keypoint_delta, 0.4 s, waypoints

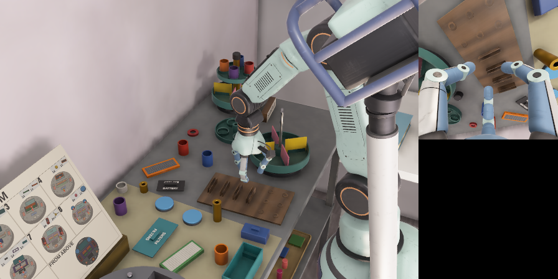R 89 917 1120, 3 100 2, -99 3 -16, 49, tips 0 -33 147, 28 17 146, -28 17 146. Base. Camera 1025, -2 58 81, 100 3 0

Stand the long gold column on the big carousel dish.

R405513411498503497489499495t500500500i500501500m500500500
